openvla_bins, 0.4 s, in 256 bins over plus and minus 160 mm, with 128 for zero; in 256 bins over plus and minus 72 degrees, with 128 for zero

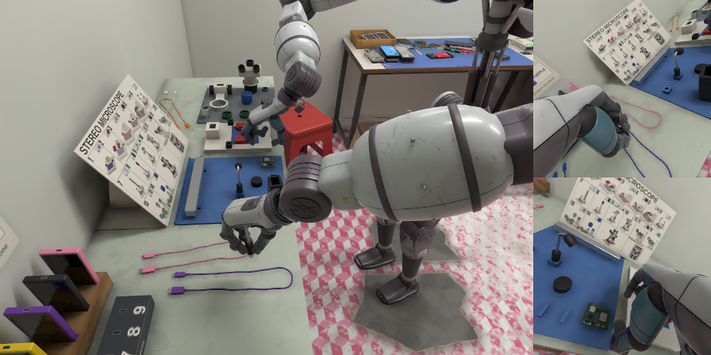R -9 -112 1078, 1 75 66, -99 -8 11, 32, tips 24 23 135, 23 95 141, 9 55 93. L -35 147 698, 0 76 65, 94 22 -26, 5, tips 21 -44 152, 33 -68 154, 9 -71 154. Base. Camera 1478, -1 -76 -65

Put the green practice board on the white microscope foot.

135 155 122 128 117 119 67 128 128 128 128 128 128 128 128 128 128 128 128 128 128 128 0 128 128 128 128 128 128 128 128 128 128 128 128
